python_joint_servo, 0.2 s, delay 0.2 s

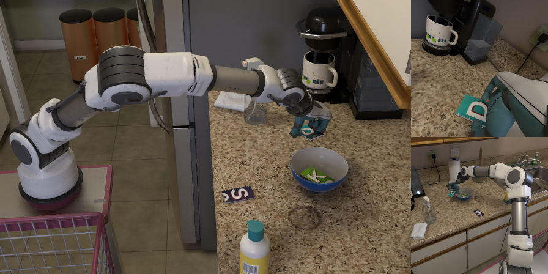R joints -51 -45 -129 83 -18 34 -17, 254 -813 101, 11 5 -99, 39 -92 0, 25, tips 17 19 107, 16 74 108, 6 44 63, -10 43 57. Camera -834 -478 951, 79 -4 -61, -7 -100 -3
arm.servo_j([-0.887, -0.786, -2.253, 1.440, -0.312, 0.598, -0.288])
arm.gripper.move(0.025)
arm.move_thumb(0.017, 0.019, 0.107)
arm.move_index(0.016, 0.074, 0.108)
arm.move_middle(0.006, 0.044, 0.063)
arm.move_ring(-0.010, 0.043, 0.057)

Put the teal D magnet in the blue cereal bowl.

arm.servo_j([-0.803, -0.827, -2.254, 1.383, -0.361, 0.616, -0.247])
arm.gripper.move(0.010)
arm.move_thumb(0.017, 0.026, 0.106)
arm.move_index(0.017, 0.068, 0.106)
arm.move_ring(-0.010, 0.042, 0.057)
